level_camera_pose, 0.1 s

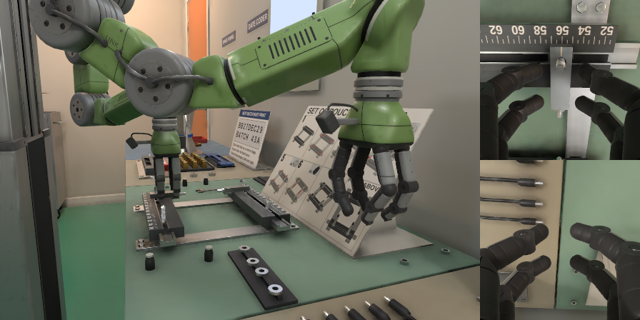R 180 145 430, 0 100 0, -41 0 91, 20, tips 18 -18 146, 18 18 146, -18 18 147, -18 -18 147. L -179 217 773, 1 100 0, -31 1 95, 32, tips 18 24 147, 18 -24 146, -18 -24 146, -18 24 146. Base. Camera 273, 0 18 98, 100 -1 0
R545536358500600500459500591020t500500500i500500500m500500500r500500500 L455554443501600500469501595032t500500500i500500500m500500500r500500500 B500500500

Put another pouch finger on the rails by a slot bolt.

Rm500499500 L455552443501600500469501595033t500501500i500499500m500499500
